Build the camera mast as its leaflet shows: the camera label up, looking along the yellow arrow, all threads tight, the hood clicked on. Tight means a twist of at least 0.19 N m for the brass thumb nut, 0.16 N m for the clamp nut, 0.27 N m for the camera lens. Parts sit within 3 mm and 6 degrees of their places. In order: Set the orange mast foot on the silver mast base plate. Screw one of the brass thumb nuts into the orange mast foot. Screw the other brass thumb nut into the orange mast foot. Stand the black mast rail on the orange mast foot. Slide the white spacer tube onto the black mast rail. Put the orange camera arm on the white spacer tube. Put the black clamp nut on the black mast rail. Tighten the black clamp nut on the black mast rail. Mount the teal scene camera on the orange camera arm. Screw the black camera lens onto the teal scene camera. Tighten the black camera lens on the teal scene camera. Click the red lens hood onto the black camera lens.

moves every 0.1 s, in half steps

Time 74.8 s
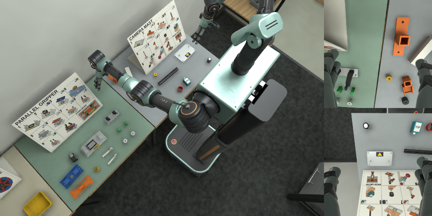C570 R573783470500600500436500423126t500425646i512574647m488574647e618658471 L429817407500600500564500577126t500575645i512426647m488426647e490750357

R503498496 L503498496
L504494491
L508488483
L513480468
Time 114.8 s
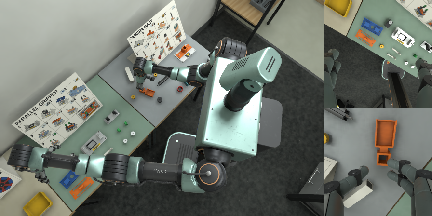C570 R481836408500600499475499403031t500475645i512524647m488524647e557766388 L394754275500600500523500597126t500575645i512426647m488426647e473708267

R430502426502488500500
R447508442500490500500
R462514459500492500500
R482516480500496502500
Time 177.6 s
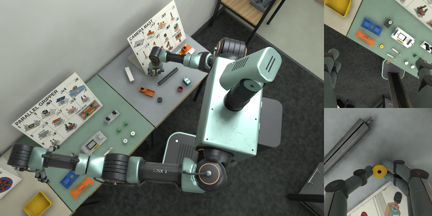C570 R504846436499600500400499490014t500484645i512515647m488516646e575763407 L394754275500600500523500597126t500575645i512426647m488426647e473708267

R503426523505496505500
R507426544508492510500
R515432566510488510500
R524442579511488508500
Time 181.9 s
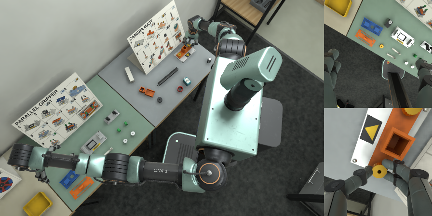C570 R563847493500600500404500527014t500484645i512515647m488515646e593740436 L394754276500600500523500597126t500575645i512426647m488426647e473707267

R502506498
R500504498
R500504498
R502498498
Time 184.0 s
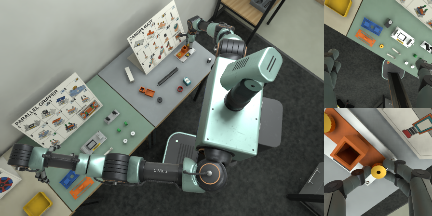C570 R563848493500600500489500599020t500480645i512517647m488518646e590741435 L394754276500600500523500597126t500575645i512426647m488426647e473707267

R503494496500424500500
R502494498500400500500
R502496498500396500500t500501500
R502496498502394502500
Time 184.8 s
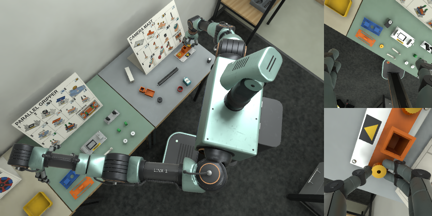C570 R563847493500600499405500530015t500483644i512515646m488516645e591741436 L394754276500600500523500597126t500575645i512426647m488426647e473707267

R500498498500574500500t500521490i500483493m500485494
R500496498500600500500t500517493i500487495m500488496
R500496498500606500500t500518492i500487495m500487495
R500496498500604500500t500519491i500486494m500486494
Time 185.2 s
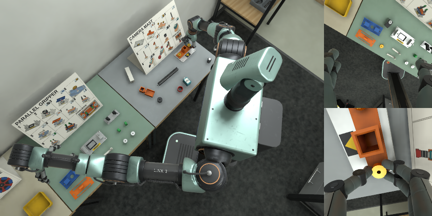C570 R563847493500600499449500586014t500483644i512514645m488515645e591741436 L394754276500600500523500597126t500575645i512426647m488426647e473707267

R500496498500604500500t500518492i500486495m500487495
R502496498500576500500t500508497i500494498m500494498
Rt500499500i500501500m500501500
R502496498500476500500t500498500i500502500m500502500
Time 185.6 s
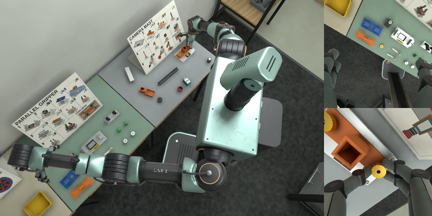C570 R563847493499600499488500599017t500481645i512516646m488516646e591741436 L394754276500600500523500597126t500575645i512426647m488426647e473707267

R502498498500428500500
R503498496502402500500
R503496496502392500500
R502496498500394500500
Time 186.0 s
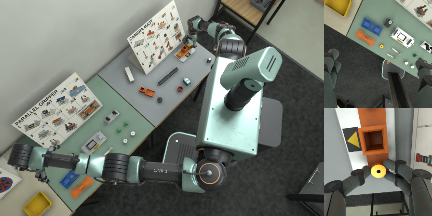C570 R563847493500600500425500566020t500480645i512517646m488517645e592741436 L394754276500600500523500597126t500575645i512426647m488426647e473708267

R502498498500396500500t500498501i500501501m500501501
R500498498500424500500t500501500i500499500
R500498498500470500500t500512496i500491497m500492498
R501498496500524500500t500523490i500482493m500483494
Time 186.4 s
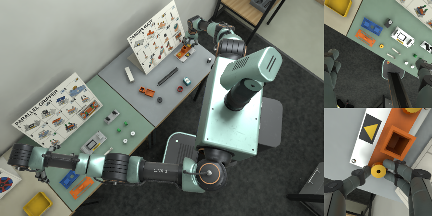C570 R563847493500600499405500530016t500482645i512516646m488516646e591741436 L394754276500600500523500597126t500575645i512426647m488426647e473707267

R501496496500574500500t500520491i500485494m500485494
R500496498500600500500t500518492i500486495m500488495
R500496498500606500500m500487495
R500496498500606500500
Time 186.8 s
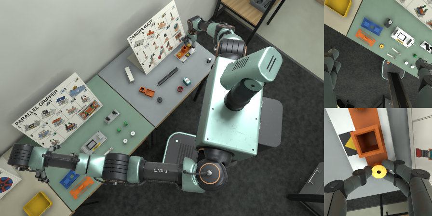C570 R563847493500600499450500587015t500483644i512515646m488515645e591741436 L394754276500600500523500597126t500575645i512426647m488426647e473707267

R500496498500602500500t500517493i500487495m500488496
R500496498500574500500t500508497i500494498m500495498
R502496498500530500500t500499500i500501500m500501500
R502496498500476500500t500498500i500502500m500502500
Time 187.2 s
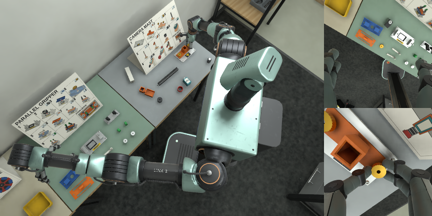C570 R563847493500600499488501599018t500481645i512516646m488516646e591741436 L394754276500600500523500597126t500575645i512426647m488426647e473707267

R502496498502426500500
R503496496502400500500
R503496496500396500500
R502498498500396500500
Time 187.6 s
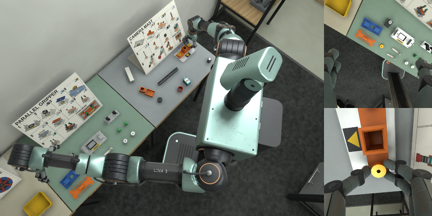C570 R563847493500600500425500566020t500480645i512517646m488517646e591741436 L394754276500600500523500597126t500575645i512426647m488426647e473708267

R502498498500398500500t500499501i500500501m500501501
R502498498500424500500t500505498i500496499m500497499
R500498498500468500500t500516494i500488496m500488496
R501498496500524500500t500523489i500482492m500483493
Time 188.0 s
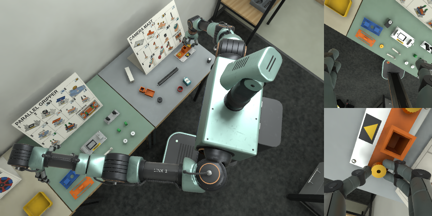C570 R563847493500600499405500531016t500482644i512515646m488515645e591741436 L394754276500600500523500597126t500575645i512426647m488426647e473708267

R501496496500574500500t500518493i500486495m500488496
R501496496500600500500t500518492i500486494m500487495
R498496498500606500500t500519492i500485494
R498496498500606500500t500521490i500483493m500484494
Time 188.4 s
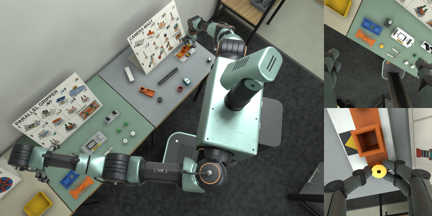C570 R563847493500600499450501586015t500483644i512515645m488515645e591741436 L394754276500600500523500597126t500575645i512426647m488426647e473707267

R498496498500606500500t500520491i500484494m500486495
R500496498500574500500t500509497i500493498m500494498
R500496498500530500500t500499500i500501500m500501500
R500496498502476500500t500499500i500502500m500501500
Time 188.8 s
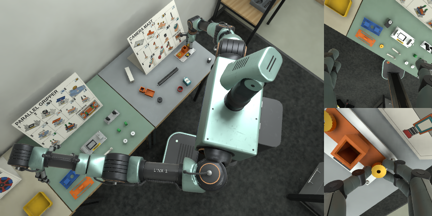C570 R563847493500600499488501599018t500481645i512516646m488516646e591741436 L394754276500600500523500597126t500575645i512426647m488426647e473707267

R502496498502426500500
R502496498500402500500
R502498498500396500500
R502498498500394500500
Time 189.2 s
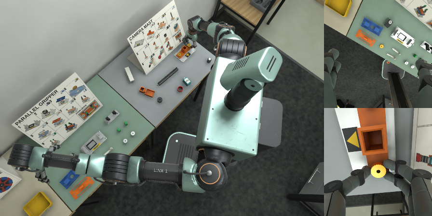C570 R563847493500600500424500566019t500480645i512517646m488516646e591741436 L394754276500600500523500597126t500575645i512426647m488426647e473707267

R502496498500396500500t500498501i500500501m500502501
R503498496500426500500t500505498i500496499m500497499
R502498498500468500500t500517494i500488496m500488496
Rt500526487i500480491m500480492
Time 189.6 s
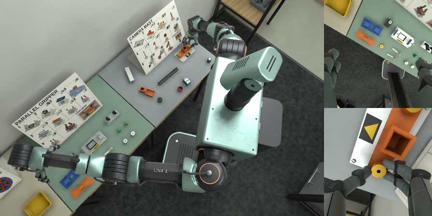C570 R563847493500600499404500527015t500483644i512515646m488515645e590741436 L394754276500600500523500597126t500575645i512426647m488426647e473707267

R501496496t500525487i500480491m500481492
Ri500480491m500481492
Rt500523489i500481492m500482493
R501496496502502500500
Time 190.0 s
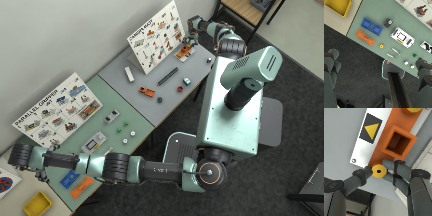C570 R563847493500600500404500527014t500484644i512515645m488514645e591741436 L394754276500600500523500597126t500575645i512426647m488426647e473707267

R501494496502532500500m500483493
R499494496500574500500t500522490i500482493
R499494496498600500500
R499494496500604500500t500521490i500483493m500484493
